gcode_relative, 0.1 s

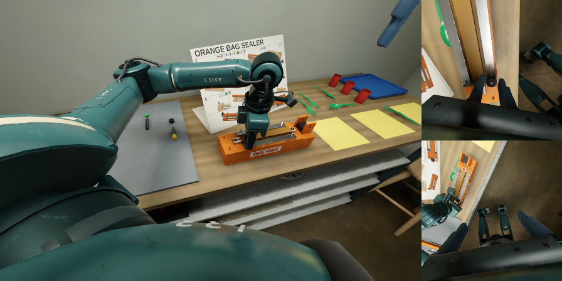R 411 -65 384, 0 0 -100, 0 -100 0, 110. L 437 140 87, 0 0 -100, -87 -49 0, 29. Base. Head 34 46. Camera 96 46 434, 57 39 -72, 57 -82 0

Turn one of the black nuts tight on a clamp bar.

T2 G91 G1 X0.2 Y0.0 Z-0.4 A0.0 B0.0 C11.4 S28.9
